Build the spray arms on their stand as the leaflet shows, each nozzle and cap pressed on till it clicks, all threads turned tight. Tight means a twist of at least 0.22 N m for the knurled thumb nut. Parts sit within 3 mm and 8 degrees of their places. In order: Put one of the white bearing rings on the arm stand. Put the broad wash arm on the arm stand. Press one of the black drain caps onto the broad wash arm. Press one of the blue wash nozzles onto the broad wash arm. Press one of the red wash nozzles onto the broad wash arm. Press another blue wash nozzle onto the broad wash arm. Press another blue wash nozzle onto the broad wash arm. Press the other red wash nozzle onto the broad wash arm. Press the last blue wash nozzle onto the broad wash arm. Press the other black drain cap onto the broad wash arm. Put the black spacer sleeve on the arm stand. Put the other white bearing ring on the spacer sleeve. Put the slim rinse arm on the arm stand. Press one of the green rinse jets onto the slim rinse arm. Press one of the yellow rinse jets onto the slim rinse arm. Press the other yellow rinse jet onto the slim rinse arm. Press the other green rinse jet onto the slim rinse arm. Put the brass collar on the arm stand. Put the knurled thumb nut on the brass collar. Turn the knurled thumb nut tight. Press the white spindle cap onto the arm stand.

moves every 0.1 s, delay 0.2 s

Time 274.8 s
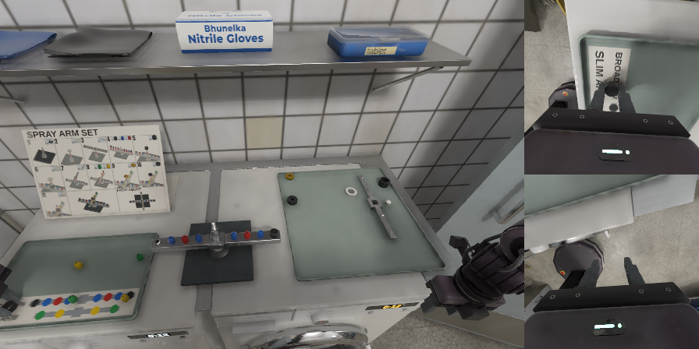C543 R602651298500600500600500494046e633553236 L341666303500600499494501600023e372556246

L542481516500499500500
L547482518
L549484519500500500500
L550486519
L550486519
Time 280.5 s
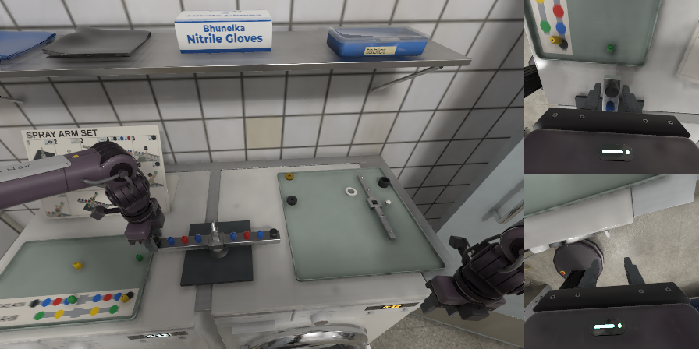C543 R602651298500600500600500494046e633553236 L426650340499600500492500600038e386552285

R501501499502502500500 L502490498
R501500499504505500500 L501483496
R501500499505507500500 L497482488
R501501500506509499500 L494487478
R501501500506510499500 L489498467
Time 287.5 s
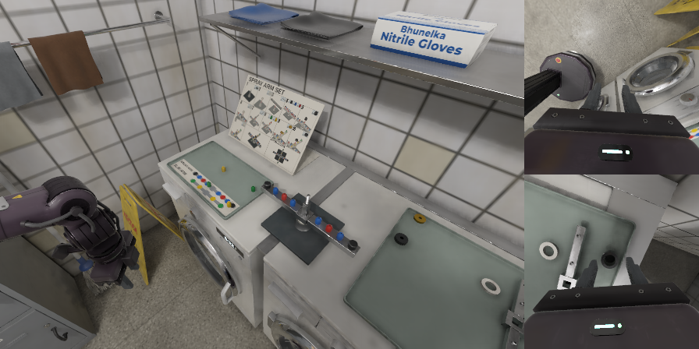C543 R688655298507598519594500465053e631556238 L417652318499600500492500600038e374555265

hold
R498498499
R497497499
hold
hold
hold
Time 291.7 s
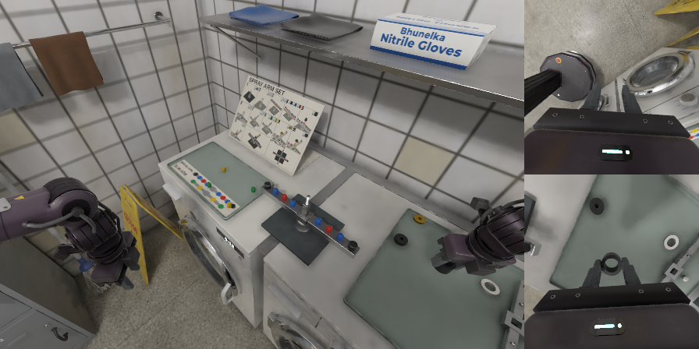C543 R609639322503598520599500485037e631553238 L417653317499600500492500600038e374555265

R454488528500496501500
R454489528500497501500
R454488529501497500500
R455488528501496500500
R455488528500496500500e470489541
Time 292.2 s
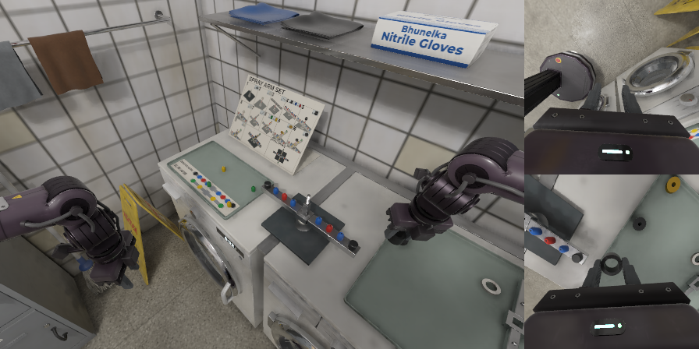C543 R584632338502598520600500492037e624548262 L417652317499600500492500600038e374555265

R455488528500496500500
R455487529501496500500
R454489528500496500500e460492535
R455489528500497500500e456488532
R456490527501497500500e454489528
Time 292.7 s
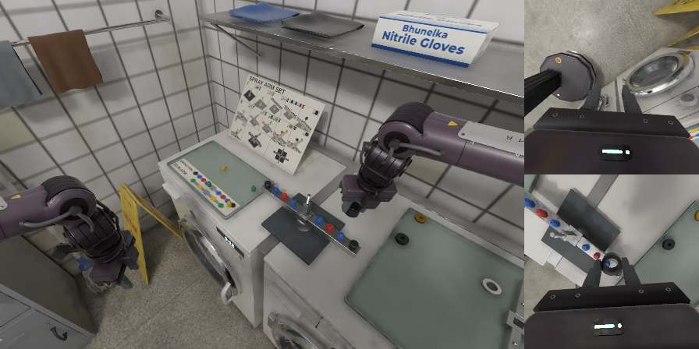C543 R558625354500598521600500499037e608543283 L417652317499600500492500600038e374555264

R458492526501496500500
R466496521501496501500
R480503512501497501500
R493505505
R500502501
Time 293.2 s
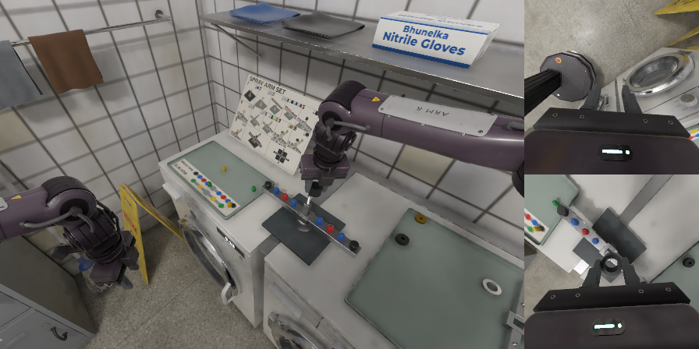C543 R537623368499598521600500506037e586539297 L417652317499600500492500600038e375555264

R501500499500500500500
hold
hold
R501499498
hold
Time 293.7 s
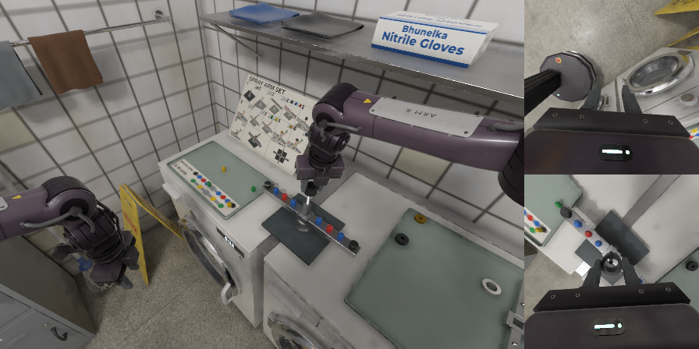C543 R535624369499598521600500507037e582540298 L417652317499600500493500600038e374555264

R501501496
R499505495
R499513496
R500519498
R501519499
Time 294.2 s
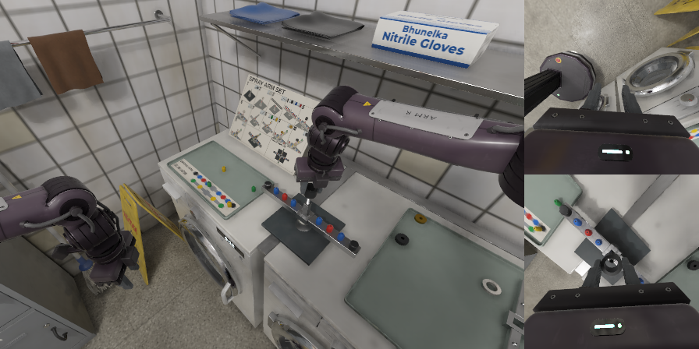C543 R535626368499598521600500506037e583541298 L417652317499600500492500600038e374555264

R501515499
R501511498
R501508498
R501507498
R501505499
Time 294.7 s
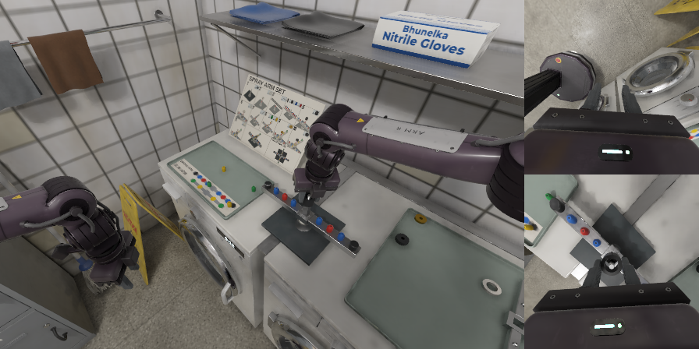C543 R535635368499598521600500507037e582546299 L417652317499600500492500600038e374555264

R501503499
hold
hold
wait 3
R503499498
hold
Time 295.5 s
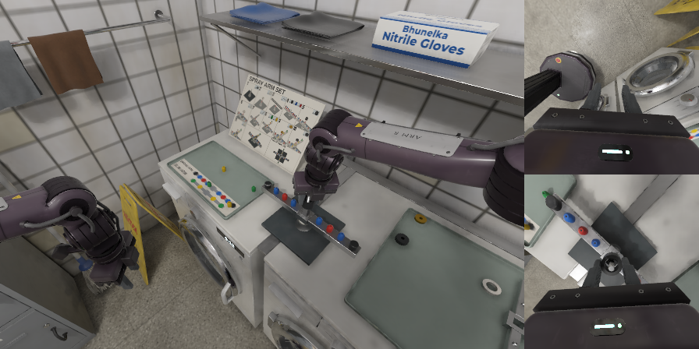C543 R535637368499598521600500507037e582547299 L417652317499600500492500600038e374555264

hold
R502509498
R501519499
R501524499
R501522499
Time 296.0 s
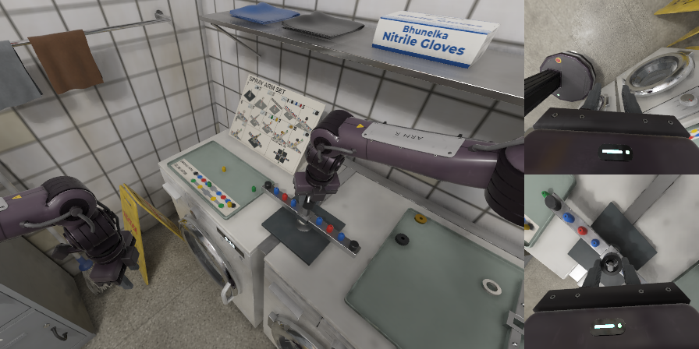C543 R535638368499598521600500507037e583548299 L417652317499600500492500600038e375555264

R501514498
R501505498500500500515
R501501498
hold
hold
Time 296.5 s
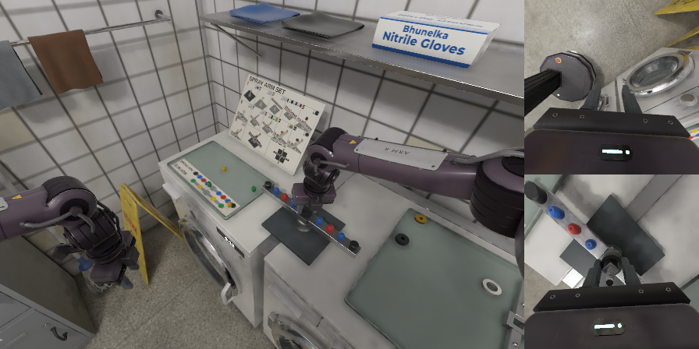C543 R535648368499598521600500506037e581553300 L417652317499600500492500600038e374555264

hold
hold
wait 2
R501487498
R502475497
R507466491
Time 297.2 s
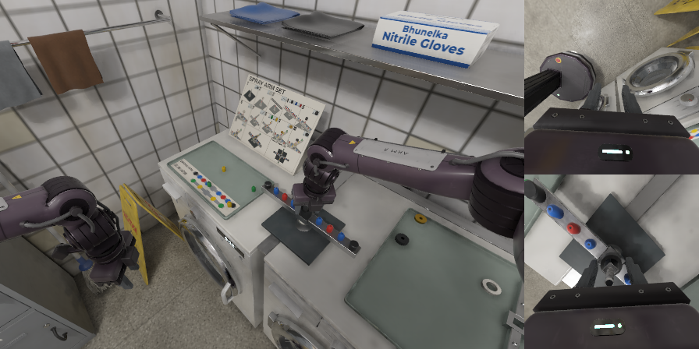C543 R535648368499598521600500506052e581553300 L417652317499600500492500600038e374555264

R513463482499501500505
R521470472498502500500e527482486
R528482463497502500500e532487482
R532495458e537494477
R533504456497501500500
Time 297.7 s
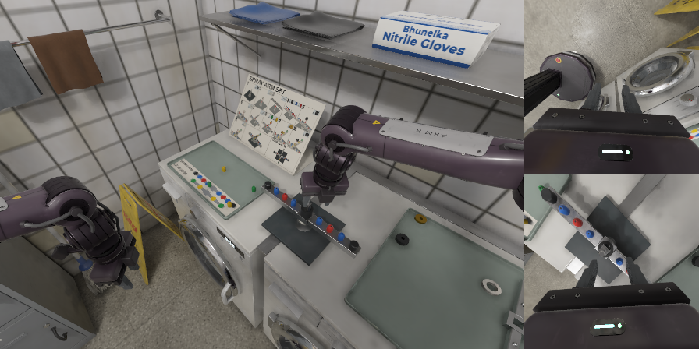C543 R540632361499598520600500505052e591544295 L417652317499600500492500600038e375555264

R535509457497502500500
R537511459497502500500
R541512463497502500500
R544512468497502500500
R547513473498502500500
